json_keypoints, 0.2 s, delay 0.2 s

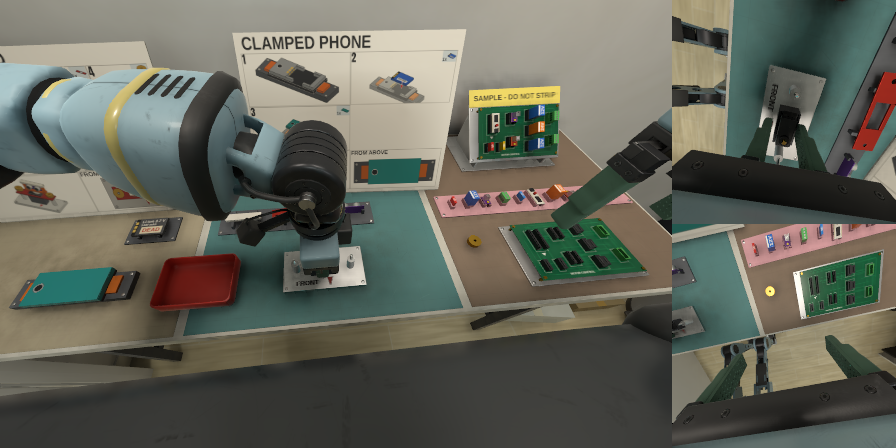R 328 -326 218, 0 0 -100, 0 -100 0, 110. L 383 0 47, -1 1 -100, 100 -1 -1, 32. Base. Camera 208 -7 417, 56 -6 -83, -10 -99 0
{"right": {"points": [327.5, -325.9, 337.8, 328.0, -261.1, 217.7, 328.0, -391.1, 217.9]}, "left": {"points": [384.1, -0.5, 166.6, 409.5, -0.1, 46.5, 357.2, 0.4, 46.8]}, "base": [0.0, 0.0, 0.000]}

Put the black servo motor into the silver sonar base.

{"right": {"points": [328.9, -326.4, 337.3, 329.2, -261.5, 217.3, 329.2, -391.5, 217.4]}, "left": {"points": [392.9, -0.3, 186.6, 422.4, 0.2, 66.4, 362.0, 0.3, 66.8]}, "base": [0.1, 0.0, 0.000]}
